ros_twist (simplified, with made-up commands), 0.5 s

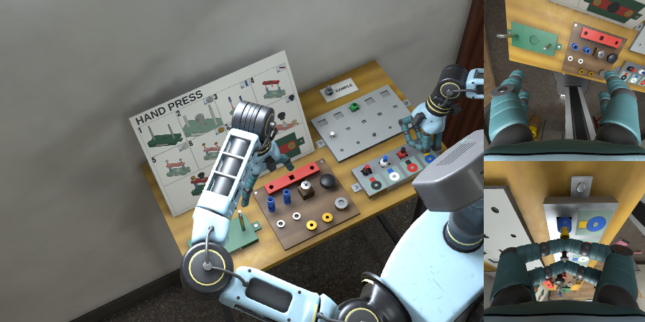R 378 -301 34, 9 35 -93, -97 24 0, 0, tips 19 -5 107, 19 6 107, -19 6 109, -19 -5 109. L 466 120 243, 0 0 -100, 0 -100 0, 112, tips 19 66 131, 19 -66 131, -19 -66 131, -19 66 131. Base. Camera -139 514 1458, 47 -27 -84, -64 -77 -11

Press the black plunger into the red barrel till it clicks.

right_twist: {linear: {x: 0.022, y: 0.089, z: 0.014}, angular: {x: 0.00, y: 0.00, z: 0.00}}
right_gripper: {position: 0.000}
right_thumb: {thumb_x: 0.000, thumb_y: 0.000, thumb_z: 0.000}
right_index: {index_x: 0.000, index_y: 0.000, index_z: 0.000}
right_middle: {middle_x: 0.000, middle_y: 0.000, middle_z: 0.000}
right_ring: {ring_x: 0.000, ring_y: 0.000, ring_z: 0.000}
left_twist: {linear: {x: -0.001, y: -0.001, z: 0.001}, angular: {x: 0.00, y: 0.00, z: 0.00}}
left_gripper: {position: 0.112}
left_thumb: {thumb_x: 0.000, thumb_y: 0.000, thumb_z: 0.000}
left_index: {index_x: 0.000, index_y: 0.000, index_z: 0.000}
left_middle: {middle_x: 0.000, middle_y: 0.000, middle_z: 0.000}
left_ring: {ring_x: 0.000, ring_y: 0.000, ring_z: 0.000}
cmd_vel: {linear: {x: 0.000, y: 0.000}, angular: {z: 0.000}}
